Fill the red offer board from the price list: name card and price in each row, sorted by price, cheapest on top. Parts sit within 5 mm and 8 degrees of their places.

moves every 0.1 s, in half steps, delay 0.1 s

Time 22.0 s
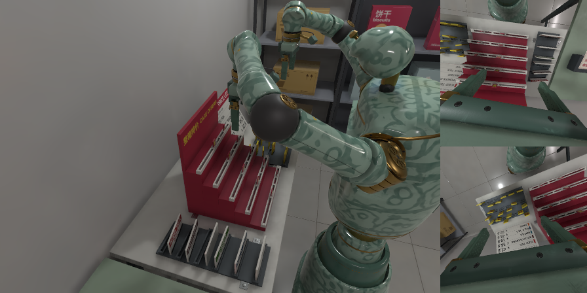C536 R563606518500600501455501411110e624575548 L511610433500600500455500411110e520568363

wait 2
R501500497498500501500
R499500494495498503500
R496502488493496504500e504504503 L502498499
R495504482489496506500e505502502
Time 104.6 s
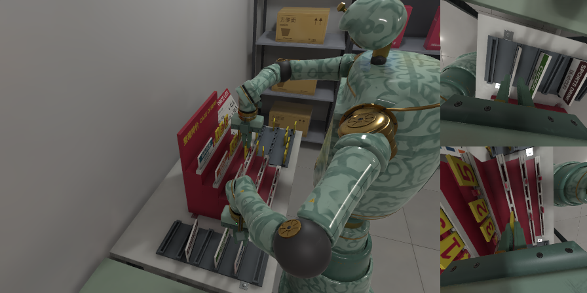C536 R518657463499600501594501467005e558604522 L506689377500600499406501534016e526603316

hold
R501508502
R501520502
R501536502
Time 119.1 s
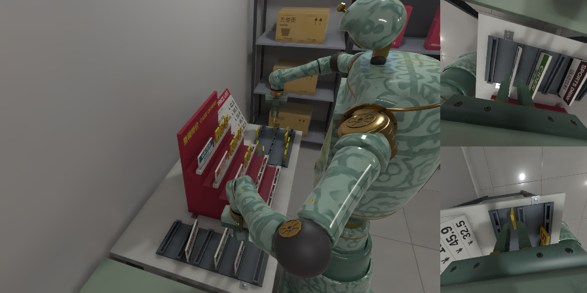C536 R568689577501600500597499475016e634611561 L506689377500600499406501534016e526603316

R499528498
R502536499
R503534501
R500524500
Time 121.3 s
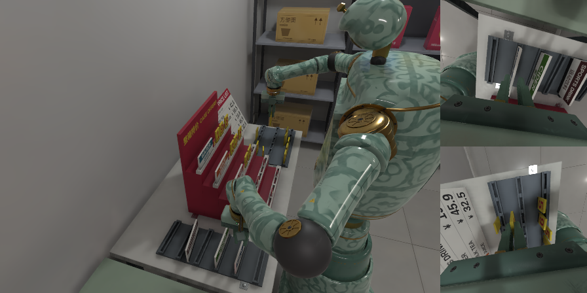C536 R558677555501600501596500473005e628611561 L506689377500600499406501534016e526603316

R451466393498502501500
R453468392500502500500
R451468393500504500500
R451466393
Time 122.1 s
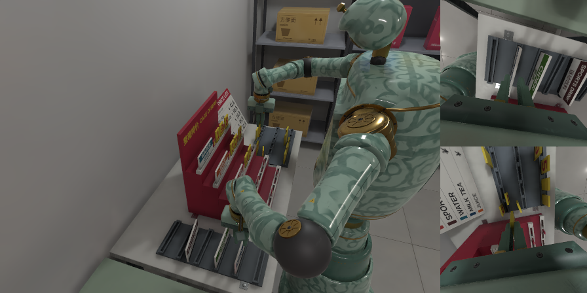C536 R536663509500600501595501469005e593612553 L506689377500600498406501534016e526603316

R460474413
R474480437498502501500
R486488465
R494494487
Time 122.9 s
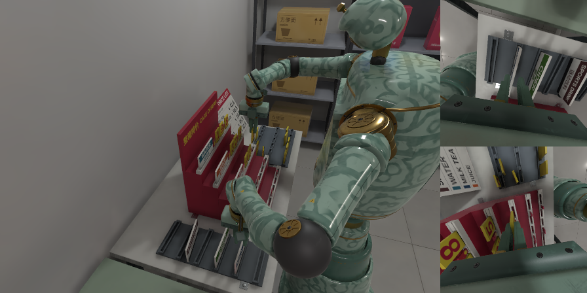C536 R527656489500600501594500466005e575607542 L506689377500600499406501534016e526603316

R503522501
R503536501
R501544502
R500538500
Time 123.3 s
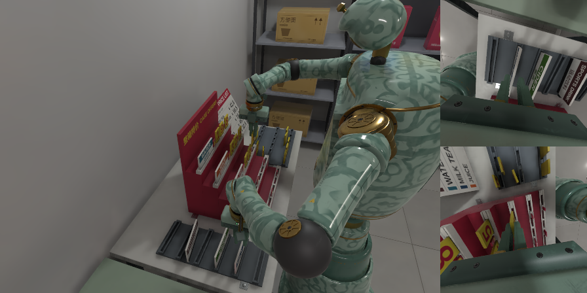C536 R527662489500600501594500467005e575610542 L506689377500600499406501534016e526603316

R500528500
R502522499
R502518499
R500514500
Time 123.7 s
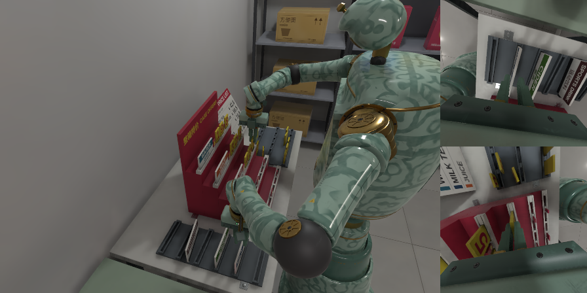C536 R527669489500600501594500467005e577615541 L506689377500600499406501534016e526603316

R500508500
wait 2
R500500500
hold
R500500500500500500511 L500502500
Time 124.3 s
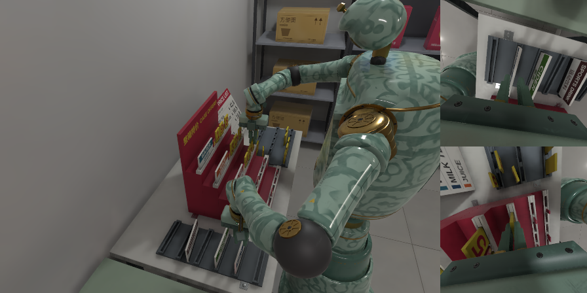C536 R527670489500600501594501467005e577616541 L506689377500600499406501534016e526603316

L501514502
L503526501500502500500
L503534501
R502498499 L500534500
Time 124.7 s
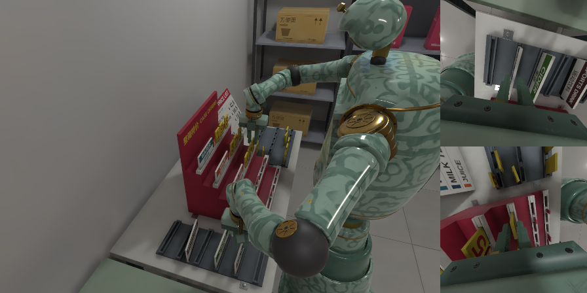C536 R527670489500600501594500467016e577617540 L506693378500600498406501534016e525604317

R502492499 L500526500
R501480502 L502516499
R502456504e496476506
R502436510e499462512 L500502500500500500484
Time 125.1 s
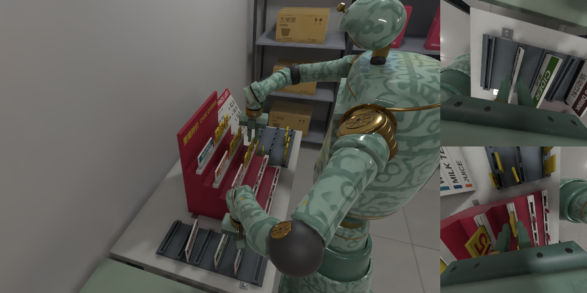C536 R527667489500600501594501467016e577615541 L506698378500600498406501535016e524607318

R508442532e513462525
R513464558e534474535
R519502584e556502540
R522532600e571524540
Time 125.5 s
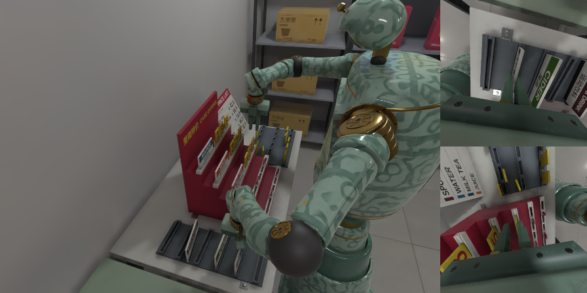C536 R529657498499600501594501467016e580608546 L506698377500600498406501535005e524607318

R524552606 L503496501
R523558604 L502488499
R521560605 L500470500
R521560605 L502450505
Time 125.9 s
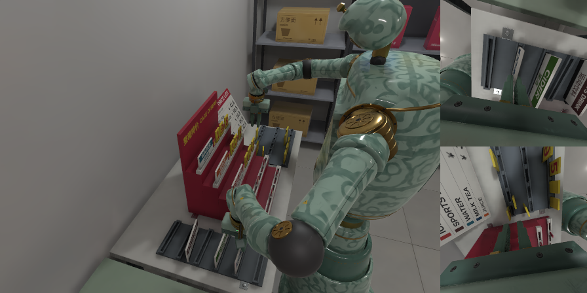C536 R534669520500600501594500467016e596614553 L506696378500600498406501535005e524607318

R523560604 L507430521
R523560604 L511420539
R521556598 L518426558
R518550588 L524436577e453496546
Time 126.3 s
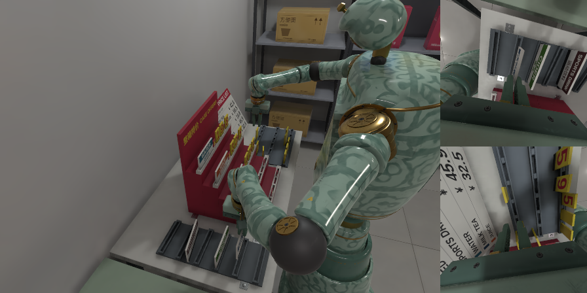C536 R539682543501600501594499467016e608619556 L508681384500600499406500534005e524603317

R513536562 L527450593e437500568
R508522536 L529464601
R502508514 L530476605
L532484604
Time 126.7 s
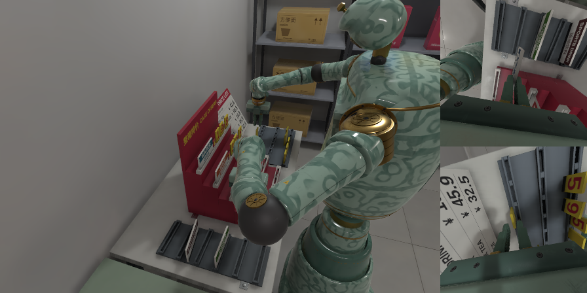C536 R541689555501600501594499467016e612621556 L514671404500600498406501535005e512603331

R499498498 L530488599
L527488589
L520490563
L512494536
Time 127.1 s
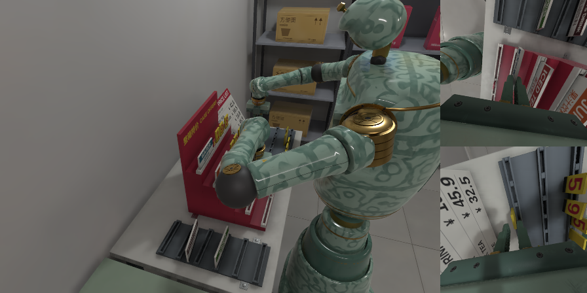C536 R541689555501600501594500467016e612621556 L519669424500600498406501535005e502604354

L505498515
hold
hold
hold
hold
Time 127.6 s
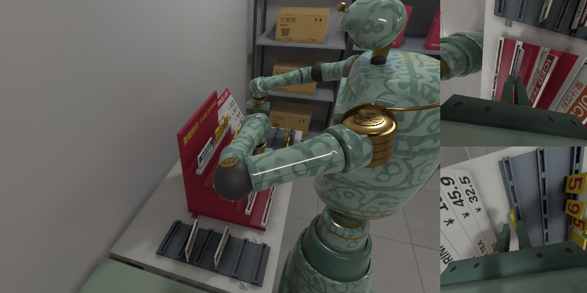C536 R541689555501600501594500467016e612621556 L520668428500600498406500535005e500604360

hold
L499500498
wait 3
L501510497
L501522497
L501534497
